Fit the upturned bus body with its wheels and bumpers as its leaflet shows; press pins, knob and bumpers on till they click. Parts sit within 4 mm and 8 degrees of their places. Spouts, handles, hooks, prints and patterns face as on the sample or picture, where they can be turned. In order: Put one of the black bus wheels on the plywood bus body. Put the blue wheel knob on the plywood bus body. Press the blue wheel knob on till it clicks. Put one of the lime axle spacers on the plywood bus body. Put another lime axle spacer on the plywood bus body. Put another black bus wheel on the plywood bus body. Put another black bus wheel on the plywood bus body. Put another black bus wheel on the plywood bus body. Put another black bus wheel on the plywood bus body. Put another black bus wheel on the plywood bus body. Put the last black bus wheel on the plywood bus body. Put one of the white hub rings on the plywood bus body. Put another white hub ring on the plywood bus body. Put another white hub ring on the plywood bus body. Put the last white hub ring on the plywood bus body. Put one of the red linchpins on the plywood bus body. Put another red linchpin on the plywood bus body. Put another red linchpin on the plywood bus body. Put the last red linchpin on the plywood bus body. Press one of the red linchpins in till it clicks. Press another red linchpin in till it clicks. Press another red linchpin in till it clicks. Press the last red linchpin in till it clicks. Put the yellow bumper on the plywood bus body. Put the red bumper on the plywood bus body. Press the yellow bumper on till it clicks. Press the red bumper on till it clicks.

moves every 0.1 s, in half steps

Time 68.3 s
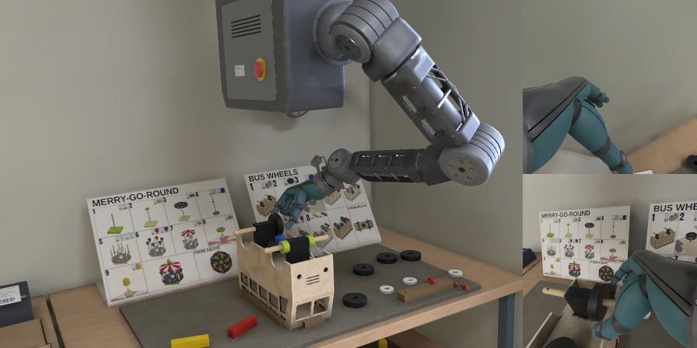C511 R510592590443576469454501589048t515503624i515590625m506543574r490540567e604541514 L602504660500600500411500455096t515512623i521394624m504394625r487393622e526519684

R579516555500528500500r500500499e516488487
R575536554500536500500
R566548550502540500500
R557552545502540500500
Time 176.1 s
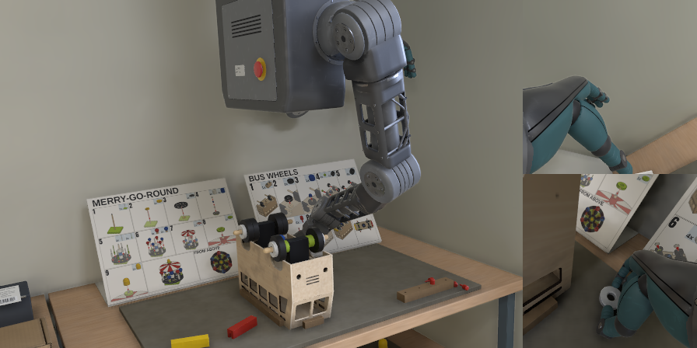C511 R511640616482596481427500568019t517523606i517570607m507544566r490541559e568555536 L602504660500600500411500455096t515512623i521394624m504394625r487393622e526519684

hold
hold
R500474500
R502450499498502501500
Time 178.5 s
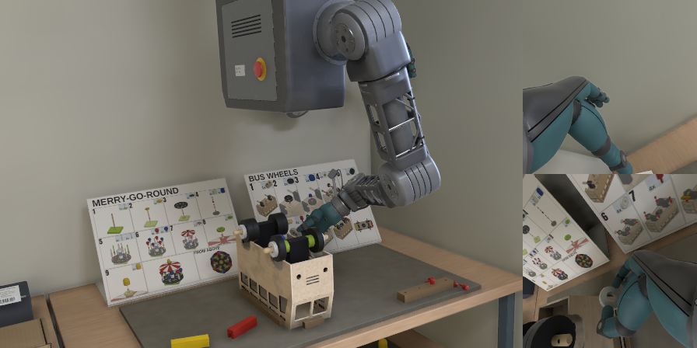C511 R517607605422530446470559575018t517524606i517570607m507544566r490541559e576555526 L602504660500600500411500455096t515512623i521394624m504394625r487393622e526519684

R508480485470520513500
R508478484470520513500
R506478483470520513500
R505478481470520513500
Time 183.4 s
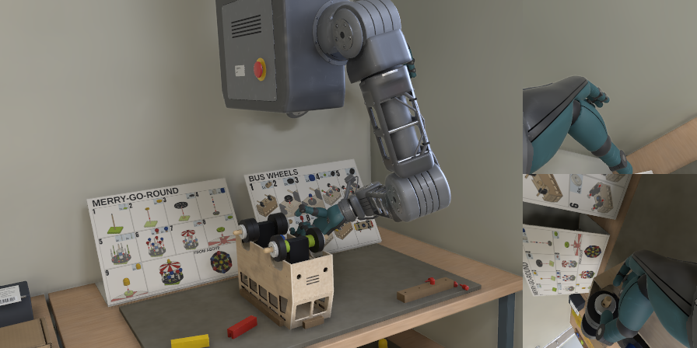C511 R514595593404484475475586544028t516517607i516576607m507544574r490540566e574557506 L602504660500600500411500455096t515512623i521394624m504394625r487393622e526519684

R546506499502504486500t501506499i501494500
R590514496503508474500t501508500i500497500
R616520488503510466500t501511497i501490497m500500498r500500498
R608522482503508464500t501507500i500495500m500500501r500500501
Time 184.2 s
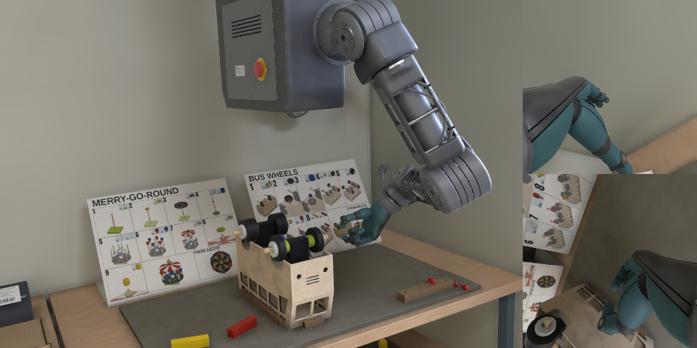C511 R548603588405527486517586547013t517527606i517566608m507544575r490540566e588550493 L602504660500600500411500455096t515512623i521394624m504394625r487393622e526519684

R576520478504508462500t501506498i501493497m500500499r500500499
R574520477504510462500t502515494i503485493m500500497r500500497
R572518477502510461500t501500500i500501500m499500500r500499500
R572518477502510461500t500496502r500500501
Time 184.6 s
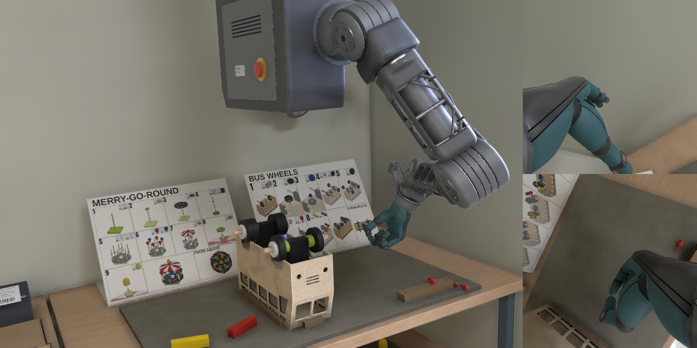C511 R564608583415552493543577547000t518537603i519556604m506544573r490540564e592545485 L602504660500600500411500455096t515512623i521394624m504394625r487393622e526519684

R569518478504508462500m500500502
R569520478504508462500
R568520478504510462500e507482471
R570522477504510460500
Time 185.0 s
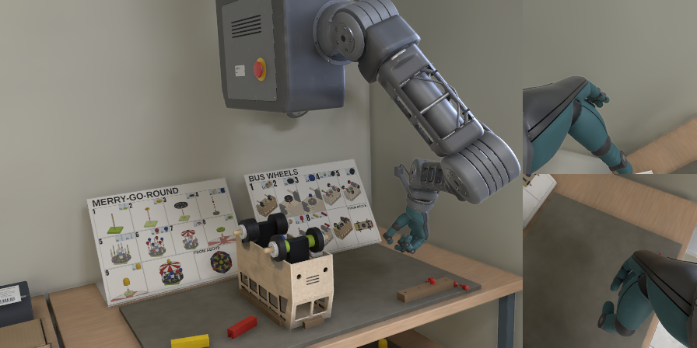C511 R579613579432573500565561545010t518529606i518565607m506544574r490540566e594541479 L602504660500600500411500455096t515512623i521394624m504394625r487393622e526519684

R570522477504510460500
R570524477504510462500
R574526477504510462500
R576528476502510461500
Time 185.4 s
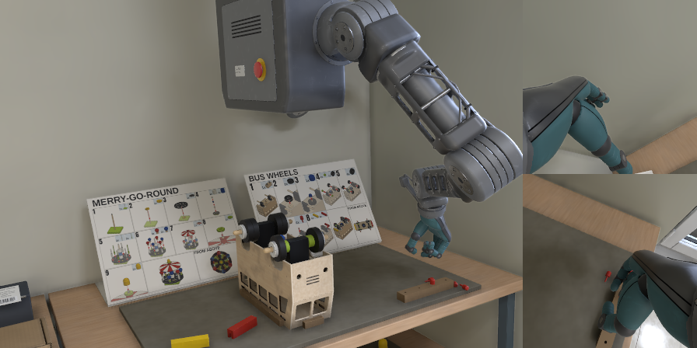C511 R595619575455589506582539542010t518529607i518565607m506544575r490540566e593539474 L602504660500600500411500455096t515512623i521394624m504394625r487393622e526519684

R581530475502510461500
R584534476504510460500
R589542475504508462500
R586548477503508464500
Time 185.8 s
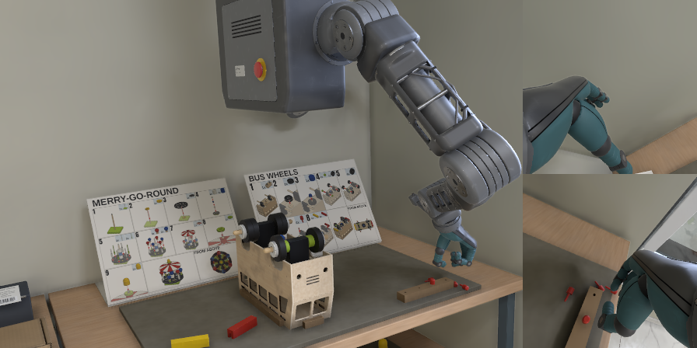C511 R613626570481598510592514536010t518529607i518565607m506544575r490540566e590540472 L602504660500600500411500455096t515512623i521394624m504394625r487393622e526519684

R566544486503508472500e488514514
R541536494502504482500
R516520500500502492500
R506508500
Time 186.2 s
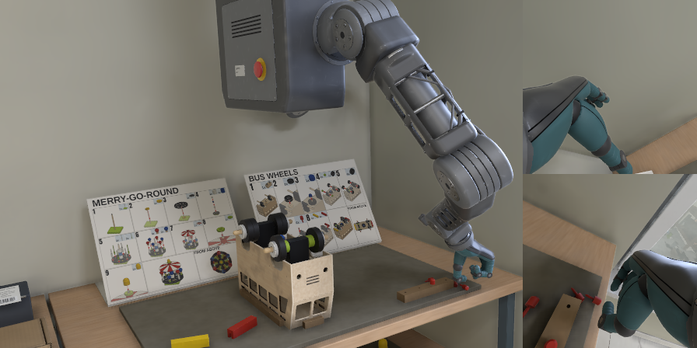C511 R623634568495599512594501534010t518529607i518565607m506544575r490540566e588543474 L602504660500600500411500455096t515512623i521394624m504394625r487393622e526519684

hold
R500500500
hold
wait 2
R500498502
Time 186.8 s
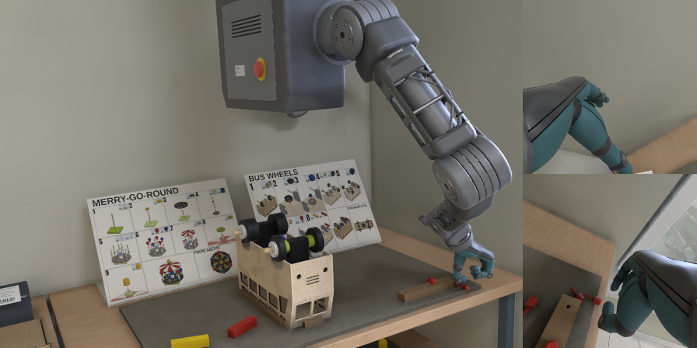C511 R623634568495599511594501533010t518529607i518565607m506544575r490540566e588543475 L602504660500600500411500455096t515512623i521394624m504394625r487393622e526519684

hold
hold
hold
R498512508
R497524514
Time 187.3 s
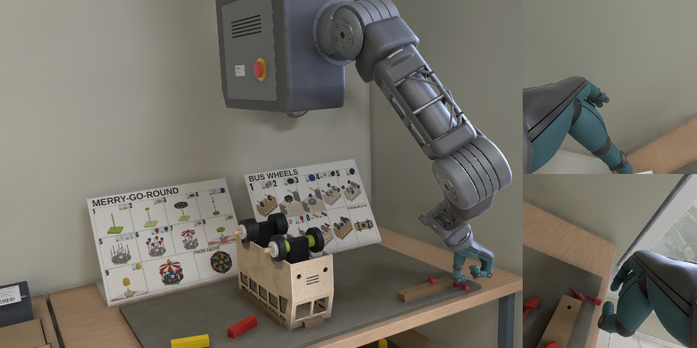C511 R623634569495599511594501533010t518529607i518565607m506544575r490540566e588543475 L603504660500600500411500455096t515512623i521394624m504394625r487393622e526519684

R494532515
R496530509
R499524504500500498500
R500514502
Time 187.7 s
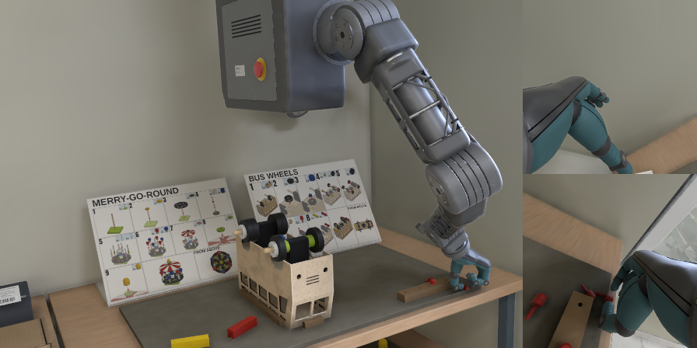C511 R622640571496599512594500533010t518529607i518565607m506544575r490540566e586546479 L602504660500600500411500455096t515512623i521394624m504394625r487393622e526519684

hold
R500502498
hold
hold
Rt500505500i500495501
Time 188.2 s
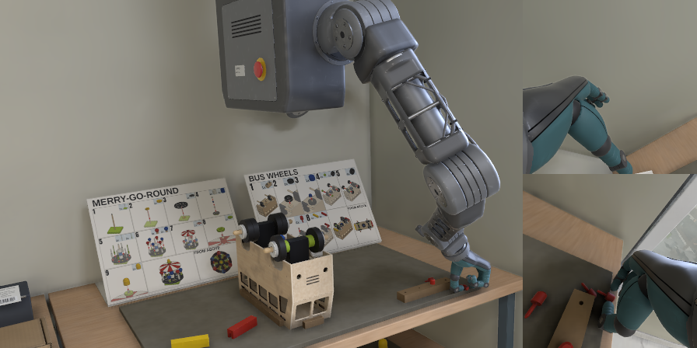C511 R622641571496599512594500533010t518529607i518565607m506544575r490540566e585547480 L602504660500600500411500455096t515512623i521394624m504394625r487393622e526519684

hold
hold
Ri501494500
Ri501494500
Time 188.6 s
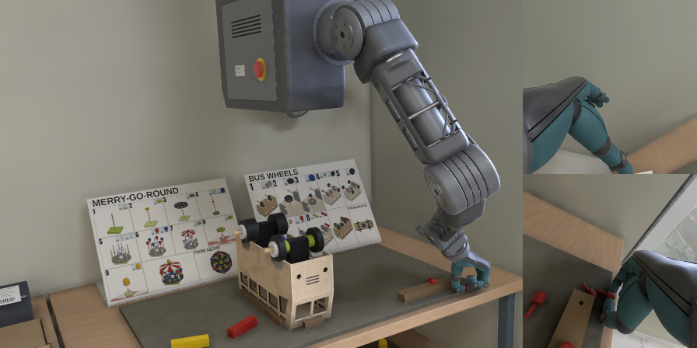C511 R622641571496599512594500533002t518534607i518559609m506544575r490540566e585547480 L602504660500600500411500455096t515512623i521394624m504394625r487393622e526519684

Rt500501500i501494500
Rt500502498i501496497m500500499
Rt501512492i502488491m500500497r500500497
Rt503521486i504481485
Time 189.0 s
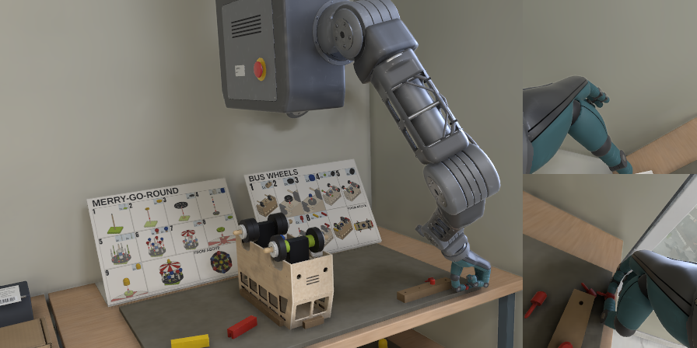C511 R622641571496599512594500533000t517535605i523555607m507544573r490540565e585547480 L602504660500600500411500455096t515512623i521394624m504394625r487393622e526519684

Rt503522486i503480485m500500497r500500497
Rt505523486i500480486m500500497r500500497
R500502502t505522487m500500497r500500497
Rm500500497
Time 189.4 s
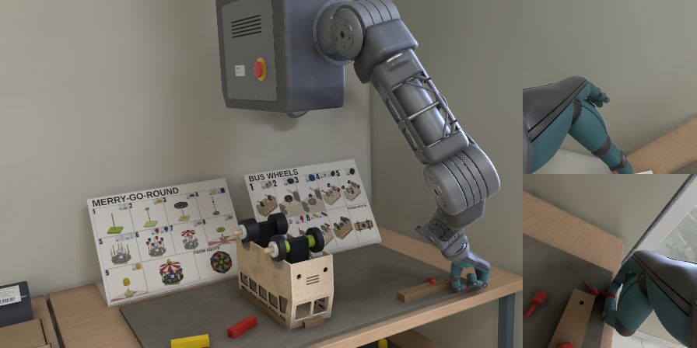C511 R622641571496599512594500533000t517536605i519556608m507544569r490540561e585547480 L602504660500600500411500455096t515512623i521394624m504394625r487393622e526519684

Rt504522486i505478484m500500497r500500497
hold
Rm500500497r500501497
R500502500
Rm500500497r500501498
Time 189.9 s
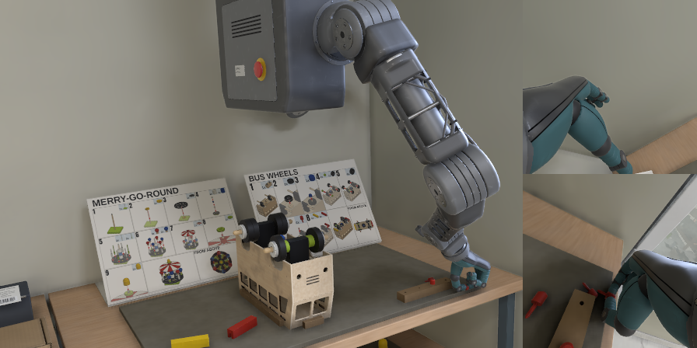C511 R622641571496599512594500533000t517536605i519555608m507544565r490541557e585547480 L602504660500600500411500455096t515512623i521394624m504394625r487393622e526519684

hold
R500496500
R498474500m500501499r500501499
R494444500500498498500
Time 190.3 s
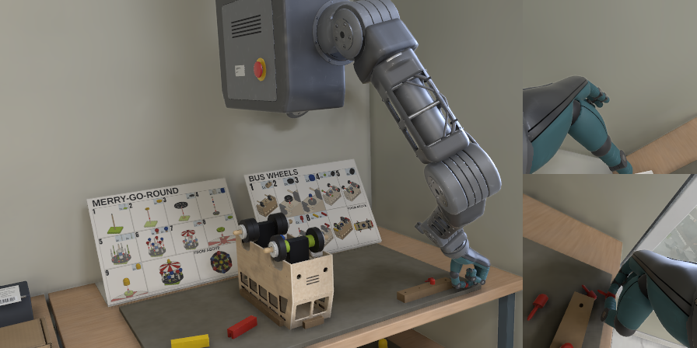C511 R622638571496599512594500533000t517536605i519555608m507544563r490542556e586546479 L602504660500600500411500455096t515512623i521394624m504394625r487393622e526519684

R477418500497492489500e509476465
R456404501492488482500e505478462
R439402505491484477500e498482467
R431406505490480475500
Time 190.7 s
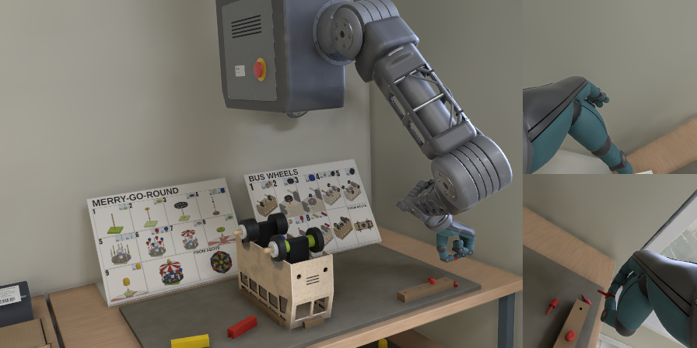C511 R613618571508599508590489542000t517536605i519555608m507545563r490543556e586542472 L602504660500600500411499455096t515512623i521394624m504394625r487393622e526519684

R427408504488478472500
R422412505488478472500
R422416505489478470500
R420422505487478470500e486506498
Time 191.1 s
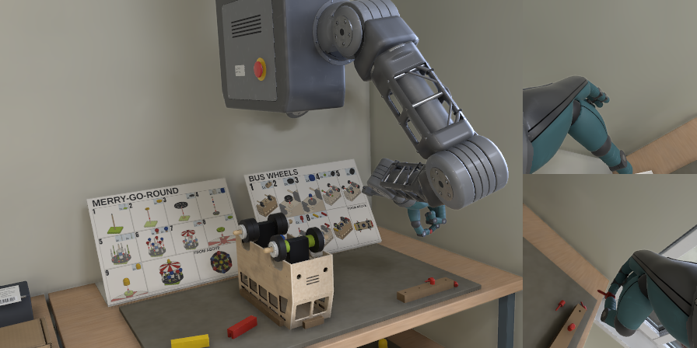C511 R599600572527596503579476557000t517536605i519555608m507545563r490543556e583541468 L602504660500600500411500455096t515512623i521394624m504394625r487393622e526519684

R420428505487476470500
R422434505487476470500
R419442502487478470500
R415448503488478468500
